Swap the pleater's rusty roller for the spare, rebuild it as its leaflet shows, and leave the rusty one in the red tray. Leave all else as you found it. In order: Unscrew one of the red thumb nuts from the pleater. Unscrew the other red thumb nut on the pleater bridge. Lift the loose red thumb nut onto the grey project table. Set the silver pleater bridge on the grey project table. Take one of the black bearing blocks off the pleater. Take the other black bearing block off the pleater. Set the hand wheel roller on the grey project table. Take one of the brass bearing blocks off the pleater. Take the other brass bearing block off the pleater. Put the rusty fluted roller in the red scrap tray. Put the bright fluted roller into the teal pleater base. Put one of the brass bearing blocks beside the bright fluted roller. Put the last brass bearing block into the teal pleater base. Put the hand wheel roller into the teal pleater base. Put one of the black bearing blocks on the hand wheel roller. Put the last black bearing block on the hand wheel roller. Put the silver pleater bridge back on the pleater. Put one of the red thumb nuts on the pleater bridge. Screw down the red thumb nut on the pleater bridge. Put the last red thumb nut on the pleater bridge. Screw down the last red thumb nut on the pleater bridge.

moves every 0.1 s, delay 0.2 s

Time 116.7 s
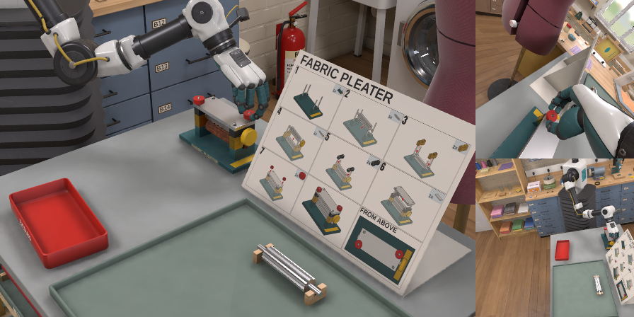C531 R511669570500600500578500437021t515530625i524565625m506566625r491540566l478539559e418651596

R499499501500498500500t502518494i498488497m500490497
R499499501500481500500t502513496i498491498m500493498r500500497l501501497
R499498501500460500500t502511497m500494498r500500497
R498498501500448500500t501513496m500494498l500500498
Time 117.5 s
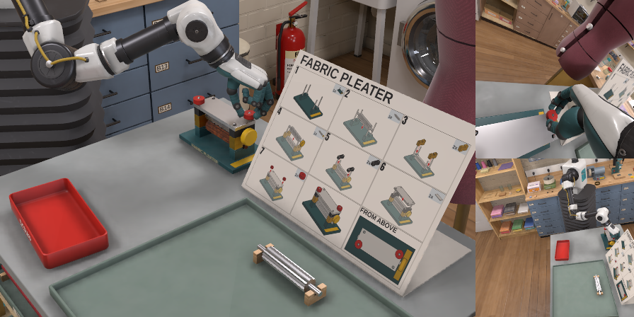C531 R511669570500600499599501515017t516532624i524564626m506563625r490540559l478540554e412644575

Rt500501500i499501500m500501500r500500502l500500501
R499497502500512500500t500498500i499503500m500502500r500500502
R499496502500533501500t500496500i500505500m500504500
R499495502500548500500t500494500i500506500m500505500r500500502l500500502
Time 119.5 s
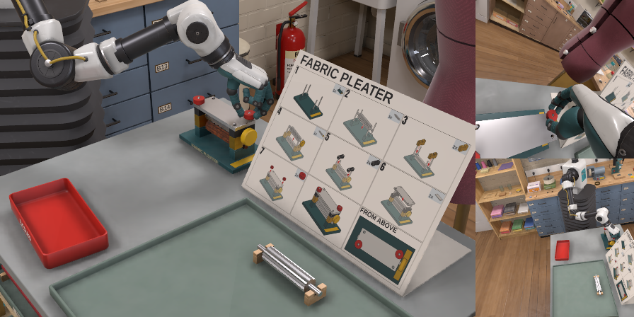C531 R511669570500600500599500517017t516532624i524564625m506563625r490540559l479539554e412644575

R499498502500503500500t501500500i500501501m499501500r500500501l500500501
R499496502500520500500t501497500i500504500m500503500
R499495502500540500500t501496500i500505500m500505500r500500501l500500501
R499495502500552500500t500494500i499506499m501506499r500500502l500500502
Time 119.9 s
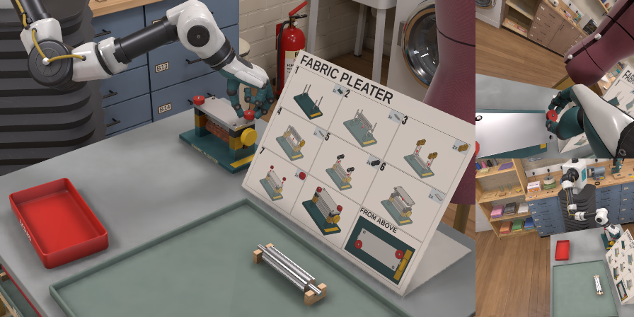C531 R511669570500600500600500508021t516529624i524566626m505565626r491540560l479539554e411645576

R500496501500556500500t499498501i500501500m501501500r500500504l500500505
R500498501499542500500t499504500i500494499m501496500r499500506
R500502502499520500500i500489500m500490500
Rt499506500i500495500m500495500
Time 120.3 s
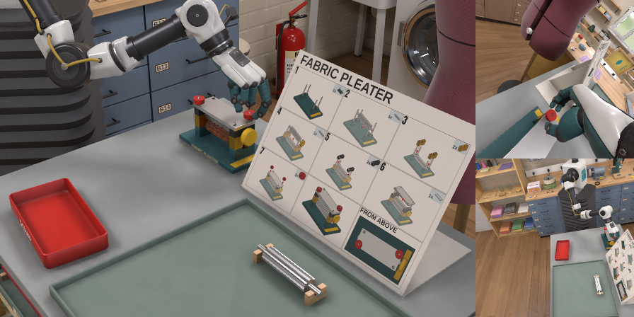C531 R511668571500600501581500441027t516527625i524568625m506568625r490540564l478539558e417651594

R498501500i499501500m500501500
Rt500504499i499497499m500498499
Rt501511497i499492498m500493498r500500497l501500498
Rt502517494i498487496m500489496
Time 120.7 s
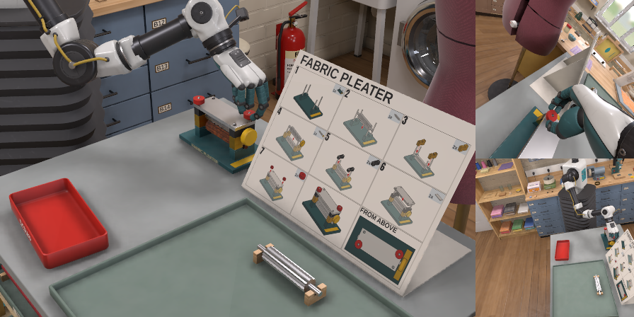C531 R511669570500600500578500438021t515530625i524566626m506566626r490540566l478539559e418651595

R499499501500486500500t502517494i498487496r500500497l501500497
R499498501500464500500t502518494i498486496m499489496r500500497
R498498501500449500500m499490497l501500498
R498498501500445500500r500500497l500500498
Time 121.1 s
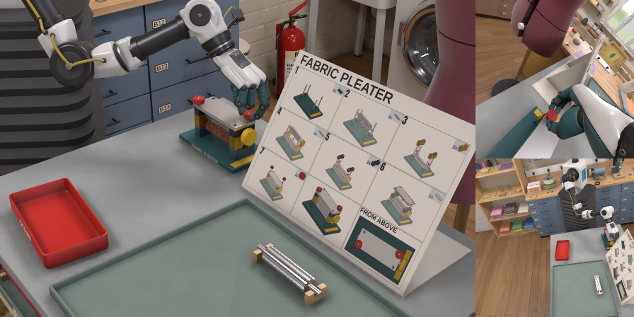C531 R511669570500600500587500450017t515532624i524564625m506563625r490540563l479540557e417651593

R498498501500454500500i497488496l500500498
R499498502501475499500r500501497l500500498
R499498502501492499500t500511497i499493498m500495498r500500499
Rt500502500i501499500m500499500r500500501l500500501
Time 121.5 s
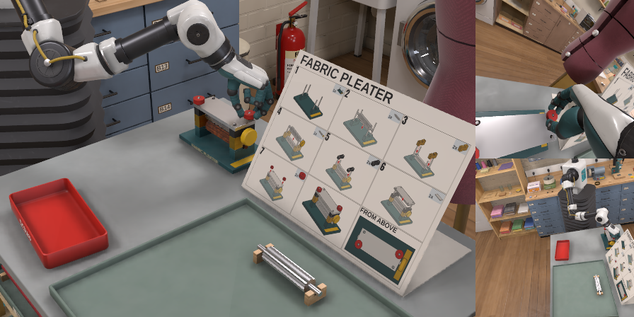C531 R511669570500600500598500518017t516531624i524563626m505562625r490540560l479540554e412644575

R499497502500508500500t500499500i501502500m500502500
R499496502500528501500t500497500i500504500m500504500
R499495502500546500500t500493500i499508500m500507500r500500501l501500501
R499495502500554500500t500493499m501506499r500500502l501500502
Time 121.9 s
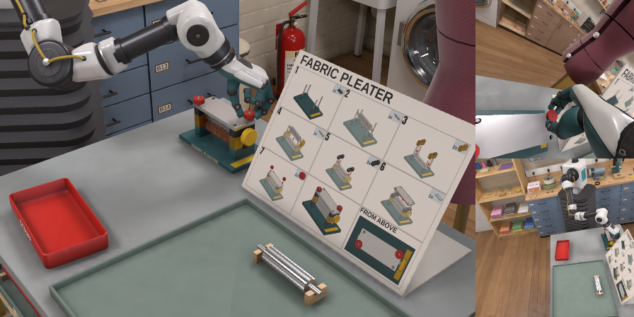C531 R511669570500600500600500509020t516530625i525565626m505565626r490540560l478540554e411644575

R500496502499552500500t499506500i499494500m501495500r500501505l501499505
R500499501499533500500t499506500i499493500m501493500
R500502501499513500500i500493499m501493500l500500503
Rt500505500i500498499m500501499r500500501
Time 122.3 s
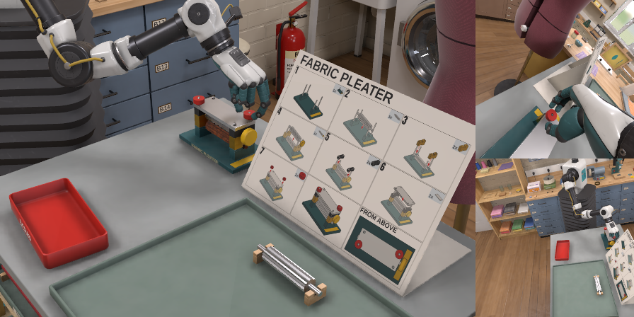C531 R511668571500600501581500441025t515528624i524567626m506567626r490540564l479539558e417651592

Rt501507498i499495498m500496498l500500499
Rt502514496i498492498m499492497r500500497l500500497
Rt502519493i498488497m500488496l501500497
R499499501500496500500r500500497
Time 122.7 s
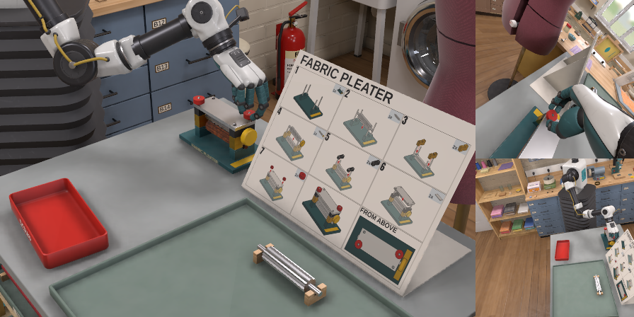C531 R511669571500600500578500437018t515532624i524565625m506565625r490540565l479539558e418651596

R499499500500477500500m500490497r500500497l501501497
R499499500500456500500
R498499500500447500500r500500497l500500498
R498499501500446500500r500500497l500500498
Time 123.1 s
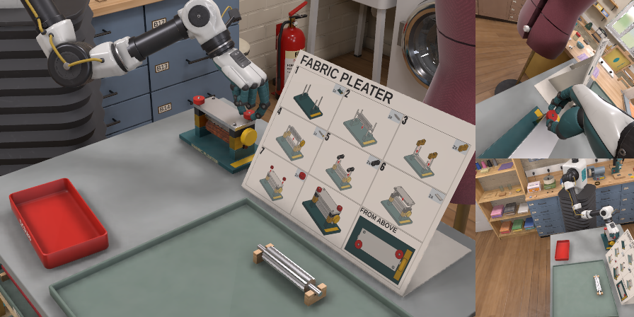C531 R511669570500600500594500465017t516532624i524563625m506564625r490540561l479540555e414650587

R499499501500462499500
R499499502501483499500t500516495i498490497m500492497l500500498
R499499502501496500500t500508498i499496499m500497499l501500500
R499499502500501501500t500499500i500501500m500501500r500500501l500500501
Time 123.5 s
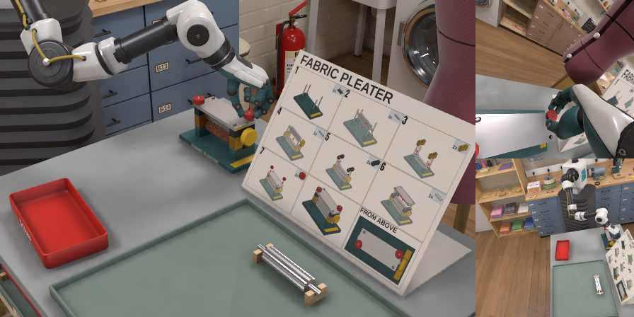C531 R511669570501600499598500518017t516532624i524563626m506563625r490540558l479540553e412644575

R499498502500516501500t500498500i500503500m500503500
R499496502500537500500t500496500i500504500m500504500
R499495502500550500500t500494500i500506500m500506500r500500502l500500502
R500495502500555500500t500494500i499505500r500499503l500499504
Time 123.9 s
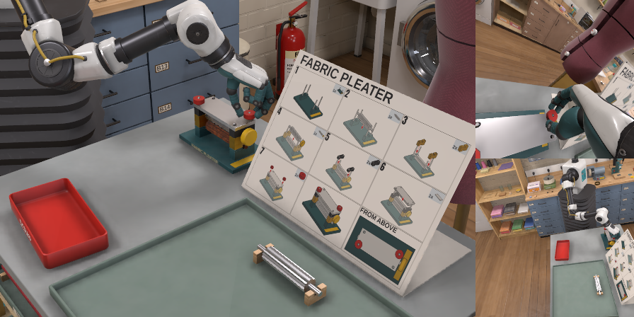C531 R511669570499600500600501503022t515529624i525566626m506566626r490540559l479540553e412645576

R500497502499546500500t499505500i499494500m500495500r500500506l500499506
R500501502499525500500t500506500i499494500m500489500
R500502500499508500500i500493500m500494500
Rt500504500i500499499m500501499
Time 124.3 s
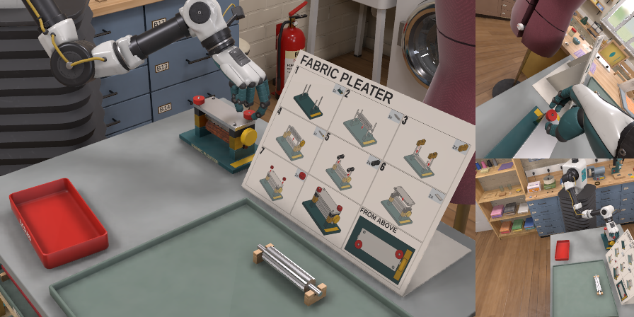C531 R511668571500600501580500440025t515528624i524567626m506568626r491540564l478539559e417651593

Rt500503499i500497499m500497498
Rt501510497i499494498m500492497r500500498l501501498
Rt501516494i498489497m500489496r500500497
R499499501500490500500t502518494i498488497m500489496l501500497
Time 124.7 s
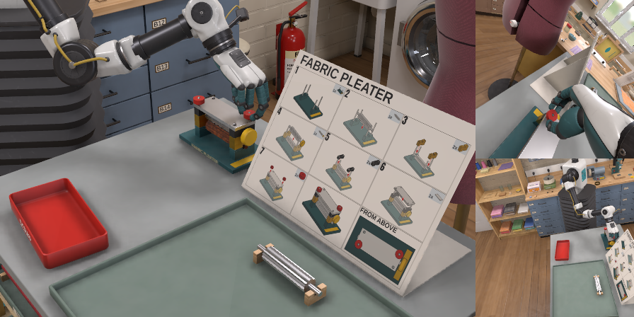C531 R511669570500600500578500437019t515531624i524565625m506565625r490540565l479539559e418651596

R499499501500468500500t502515495i498490497m500491497r500500497l501500497
R498498501500451500500r500500497
R498498501500446500500t501516494l500500498
R499498501500451499500t500518494i499489497m500491497r500500497l500500498
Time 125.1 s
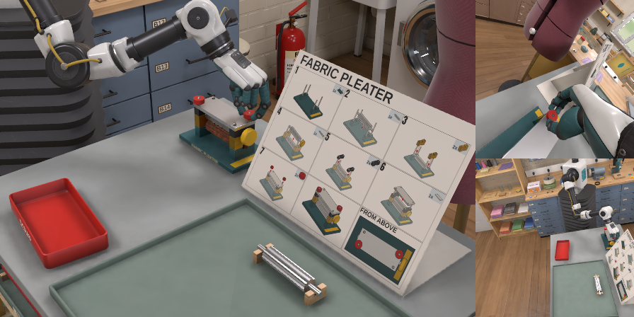C531 R511669570499600500596500473017t516532624i524564625m506563625r491540561l479539556e413649585

R499498501501471499500l500500498
Rt500512496i499493498m500494498
R499498502t500504499i499498499m500498499r500500501l500500501
R499498502500505500500t500499500i499502500m500501500
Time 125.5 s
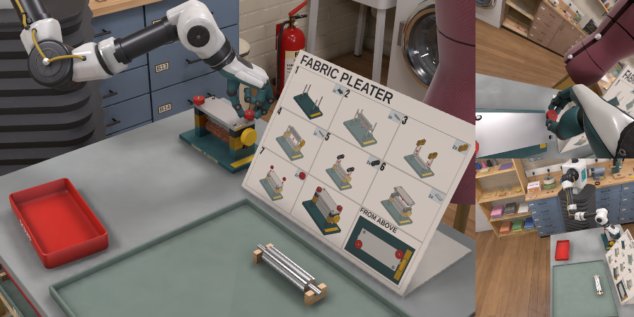C531 R511669570500600500598500519017t516532624i525563625m506563625r491540559l479540554e412644575

R499496502500524500500t500497500i499504500m500504500
R499494502500543500500t500495500i499506500m500506500r500500501
R499495502500553500500t500494500i500505500m500506500r500500503l500500502
R500496502499554500500t499502501i500496500m501496500r499500506l500499505
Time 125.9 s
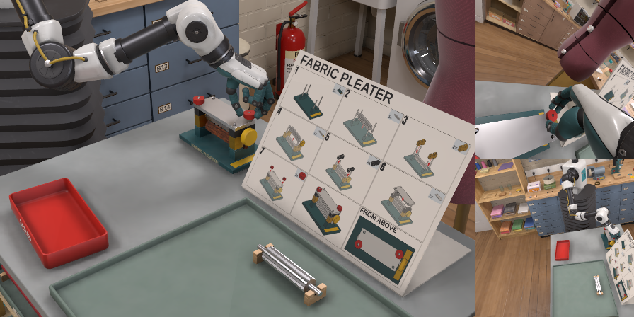C531 R511668570500600500599500486025t516528624i523568625m506567625r491540560l479540555e412648581

R500499502499538500500i500489500m501495500
R500502501499516500500i500495500m500494500
R499503500t500506500i500500499m500500499
Rt500503499i500496499m500498499
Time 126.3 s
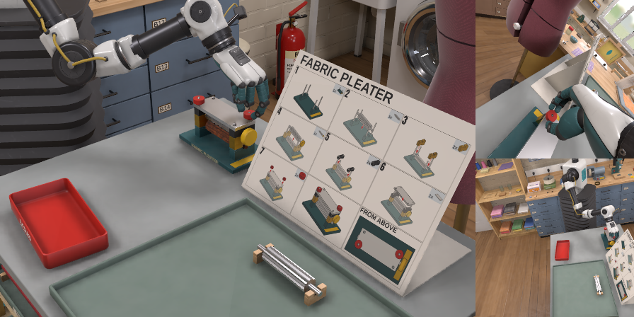C531 R511668571501600500579500438022t515529625i524564626m507567626r490540566l479539559e418651594

Rt501511497i499492498m500495498r500501498l500501498
Rt501517494i498488497m499490497r500500497l501500497
R499499501500499500500t502519493i498487496m499489496r500500497l501501497
R498499500500482500500r500500497l501501497
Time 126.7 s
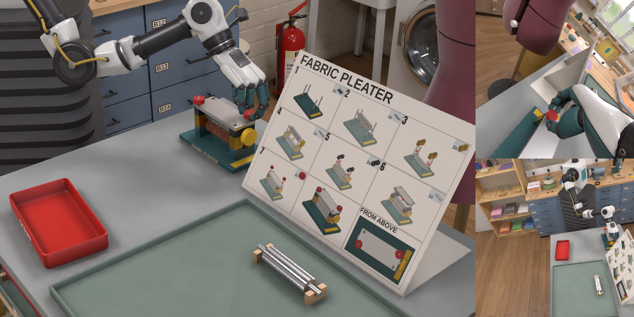C531 R511669571500600500578500438018t515532624i524563626m506565625r490540564l478539558e418651596

R498499500500460500500m500491497r500500497
R498498500500448500500t501518494r500500497l500500498
R498498500500445500500r500501497l500500498
R499498501500458500500
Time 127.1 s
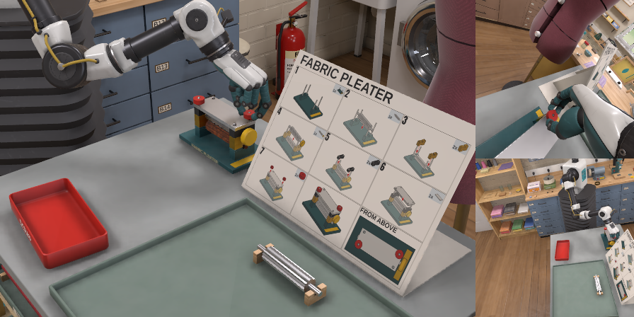C531 R511669570500600500598500482016t516532624i525562625m505564625r490540560l479540555e412649582

R499498501501479499500r500501497l500501498
Rt500509497i498494498m500496498r500500499l500500499
R499498502500500500500t500501500i500501500m500501500r500499501l500500501
R499497501500512500500t500498500i500502500m500502500
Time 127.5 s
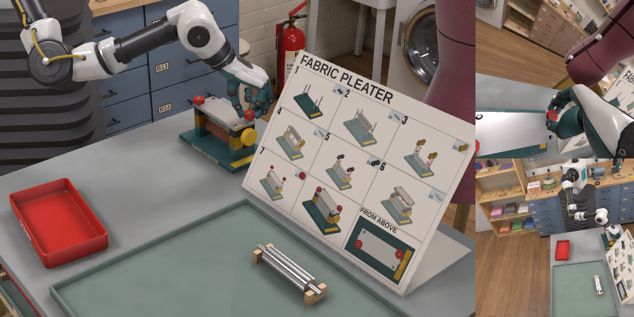C531 R511669570500600500598500520017t516532624i525562625m505564625r490541557l478541553e411644574

R499495501500533500500t500496500i500504500m500504500
R499494502500548500500t500494500i500507500m500506500r500500502l500500502
R500495502500554500500t500494500i499506500m501504500r500501503
R500498502499549500500t499505500i499495500m501496500r500500506l501499505
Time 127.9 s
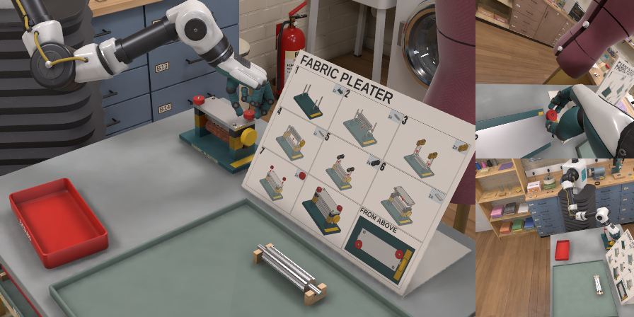C531 R511668570500600500599500488024t516528624i525566625m505567625r490540559l478540554e411646578

R500501502499529500500t499505500i499493500m501489500r500500505
R500502501499510500500t499505500m500490500
Rt500504500i499499500m500501500
Rt500504499i499497499m500498499
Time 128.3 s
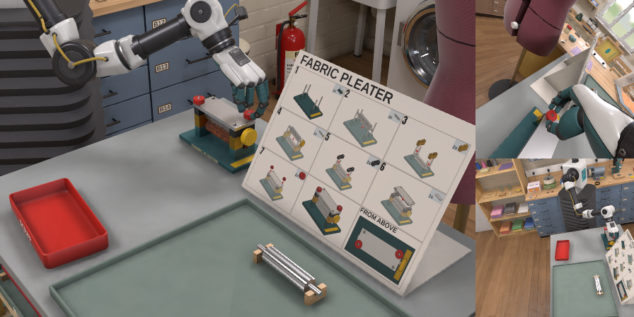C531 R511668570501600500578500438021t515530624i524565626m507565626r490540565l479539559e418651595

R498500502t501512496i499493498m500494497r500500498l500500498
Rt502518494i499489497m499489496r500500497
R499500501500493501500t502518494i498488497r500500497l501500497
R499499501500472501500r500500497
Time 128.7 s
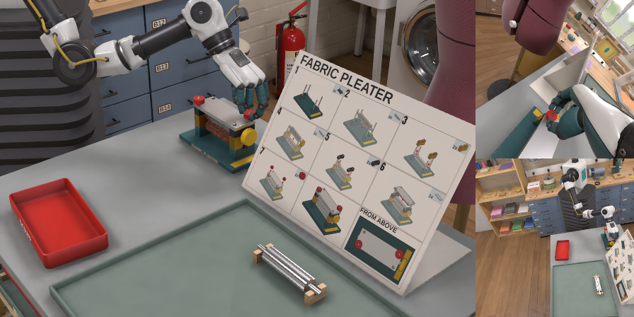C531 R511669570501600500578499437018t515532624i524565626m507564625r490540565l479539558e418651595

R498499501500453500500r500500497l501501498
R498499501500446500500r500500497l500500498
R498499501500448500500t501518494r500500497l500500498
R499499501501466499500
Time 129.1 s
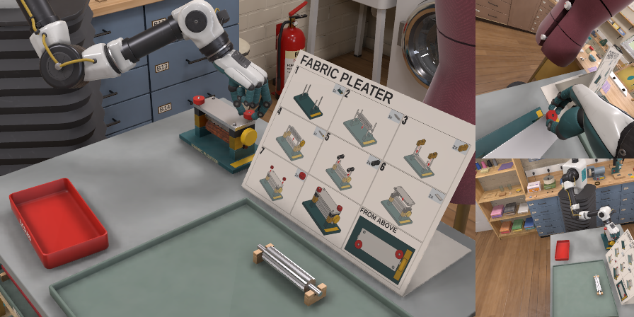C531 R511669570500600499598500479017t516532624i524564626m505563625r490540561l479540555e414650586

R499499502501487499500t500514495i499491497m501493497l500500498
Rt500505498i500497499m500497499l500501500
R499499502500502500500t500499500i500501500m500501500r500500501l500500501
R499497502500520501500t501497500i499504500m499503500
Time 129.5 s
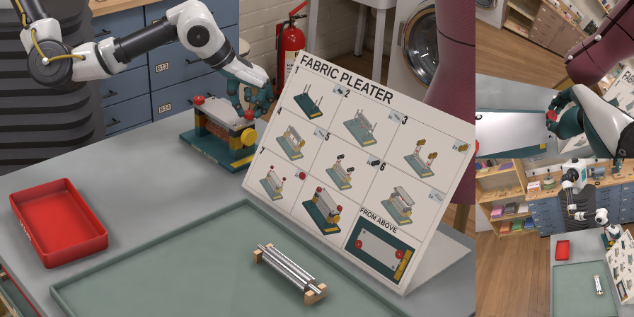C531 R511669570501600500598499519017t515531624i524563626m506563625r490540558l479540553e412644574

R499495502500540501500t501496500i499505500m500505500
R499495502500551500500t500494501i500507500m500506500r500500502l500500502
R500496501500555499500t499498501i500501500m501501500r500500504l500500505
R500498501499542500500t499504501i500494500m501495500r500500506
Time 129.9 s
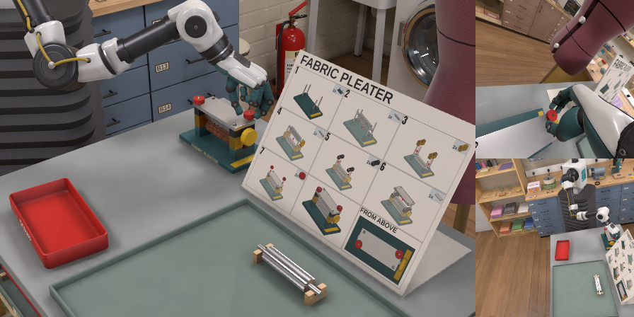C531 R511668570500600501596501471028t516526624i523569626m505569625r491540560l478540555e413649585

R500501502499521500500t500506500i500494500m501490500
R499502500t500507500i500494500m500495500
R498501500t500503499i500497499m500499499
Rt501509497i499495498m500496498r499501499l501500499
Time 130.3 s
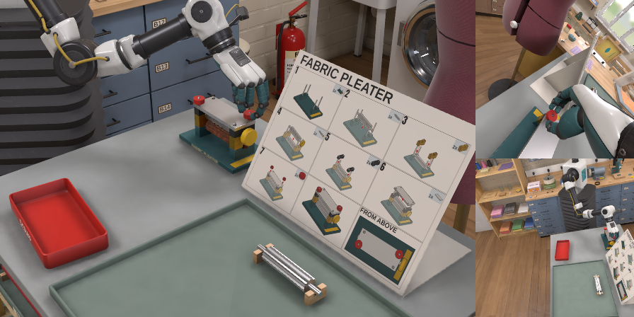C531 R511669570501600500578500437020t515530625i524565626m506565626r491540566l478540559e418651595

Rt501516494i499491497m500493496r500500497l501500497
Rt501519493i498489496m500490496r500500497
R499499501500485500500t501515495i498490497m500492497r500500497
R499499501500463500500t501512497i498492498m500494498r500500497l500500498
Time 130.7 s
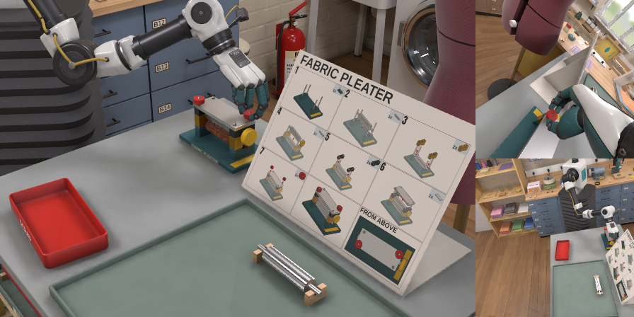C531 R511669570500600500578500437017t515532624i524565625m506564625r490540563l479540557e418652595

R498498501500449500500r500500497l500500498
R498498501500445500500t501514496r500500497l500500498
R499498501500454500500t501517494i499489497m500492497r500500497l500501498
R499498501501474499500t501518494l500501498
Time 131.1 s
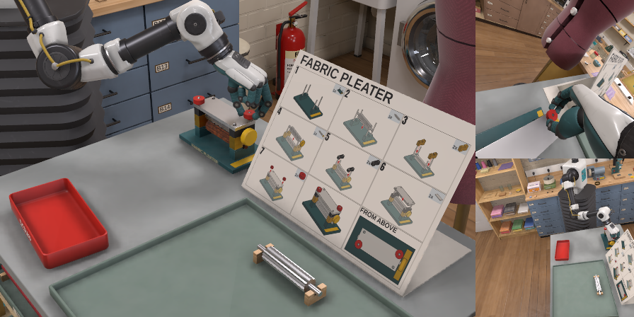C531 R511669570500600500600500497018t515532624i524565625m506564625r490540560l479540554e412647579

Rt501511497i499493498m500495498l500500499
Rt500502500i499500500m500499500r500500501l500499501
R499498502500509500500t500498500i499503500m500502500
R499496502500529501500t500496500i499504500m500504500
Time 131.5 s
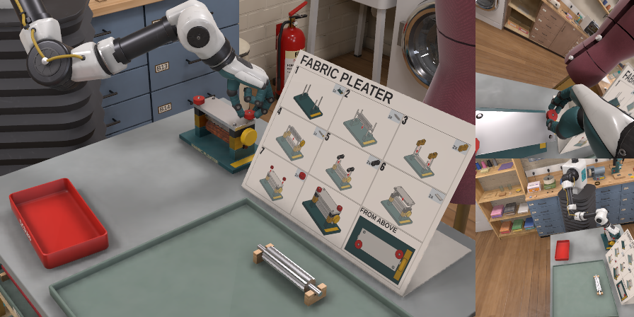C531 R511669570500600500598500520018t515531624i524565625m506565625r491540558l478540553e411643574

R499495502500546500500t500493500i500506500m500506500r500500502l500500501
R500495502499554500500t500493500m500505500r500500503l501499502
R500496502499552500500t500505500i500495500m500495500r500501506l501499506
R500499502499533500500t500506500i500488500m500489500
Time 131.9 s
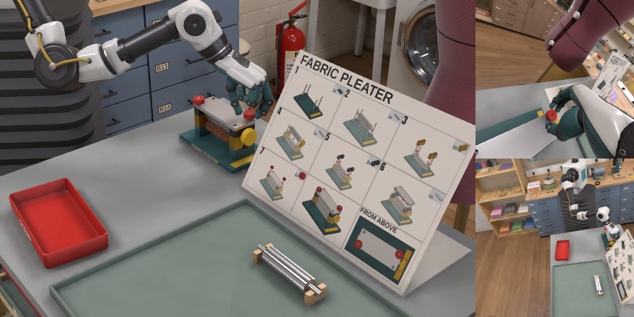C531 R511668570500600501593500463031t515525624i524571626m506571625r491540561l478539555e414650587

R500502501499513500500i500492500
R499503500t500504500i500500499m500501499
Rt501505499i499496499m500498499
Rt501512496i499492498m500494497r499500498l500500498
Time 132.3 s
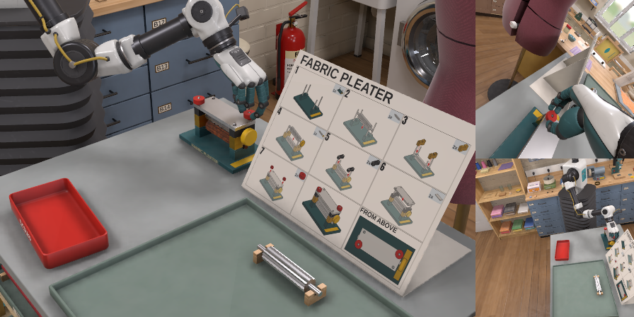C531 R511668570501600500578500437020t515529625i524564626m506564626r491541566l479539560e418651595

Rt502518494i498487497m499489497r499500497
R499499501500496500500t502519493i498487496m499489496l501500497
R499499501500477500500r500500497
R498499501500456500500m500491496r500500497l501501497
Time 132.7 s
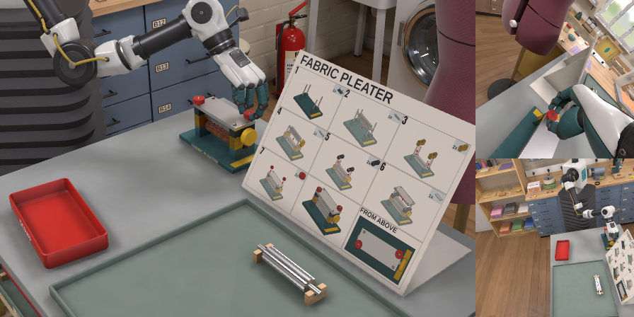C531 R511669570500600500579500439017t515531624i524563626m506563625r490541563l479539558e418651595

R498499500500447500500
R498499501500447500500r500500497l500500498
R499498501500462500500m500492497l500500498
R499498502501484500500t500516495i498490497
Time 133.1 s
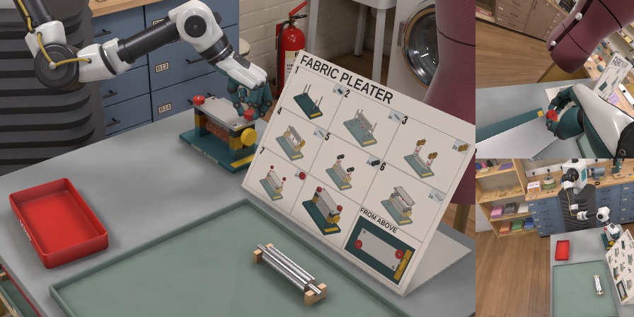C531 R511669570500600499600500505016t516532624i525563626m506563625r490540560l479539555e412646577

R499498502t500507498i499495499m500497499
Rt500499500i500501500m500501500r500500501l500500501
R499497502500516500500t501498500i500503500m500503500
R499495502500537500500t501496500i500505500m500504500
